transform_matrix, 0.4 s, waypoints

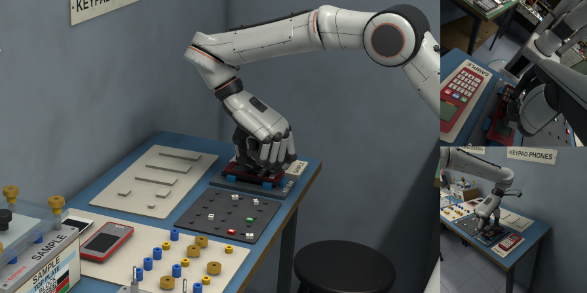R 593 -87 33, 1 -3 -100, -100 -4 -1, 2, tips 25 49 154, 26 83 156, 9 62 96, -14 59 85, -31 57 77. Base. Camera 42 1292 705, 40 -83 -38, -89 -45 5
matrix: 0.044 -0.999 0.008 0.593 -0.999 -0.044 -0.026 -0.087 0.026 -0.007 -1.000 0.033; gripper: 0.002; thumb: 0.025 0.049 0.154; index: 0.026 0.083 0.156; middle: 0.009 0.062 0.096; ring: -0.014 0.059 0.085; little: -0.031 0.057 0.077
base: 0.000 0.000 0.000

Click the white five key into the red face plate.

matrix: 0.045 -0.999 0.005 0.603 -0.999 -0.045 -0.003 -0.082 0.003 -0.005 -1.000 0.038; gripper: 0.004; thumb: 0.024 0.050 0.154; index: 0.025 0.087 0.158; middle: 0.009 0.062 0.098; ring: -0.014 0.058 0.087; little: -0.031 0.057 0.078
